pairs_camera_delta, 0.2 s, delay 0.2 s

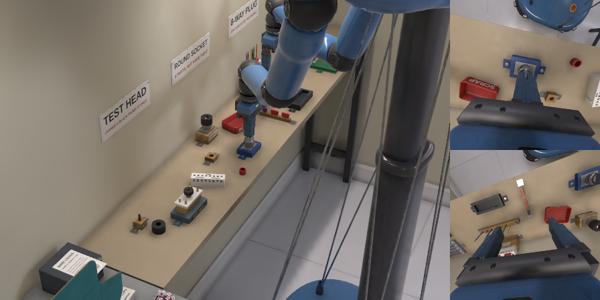R 168 -289 2441, 0 83 56, -57 46 -68, 94. L 79 -58 2326, 0 83 56, -46 49 -74, 3. Base. Camera 1321, 0 -83 -56

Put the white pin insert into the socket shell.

R: position x=+0 y=+0 z=+0 | L: position x=+0 y=+8 z=+5 grip=-3 | base forward=+0 left=+0 turn_left=+0.0
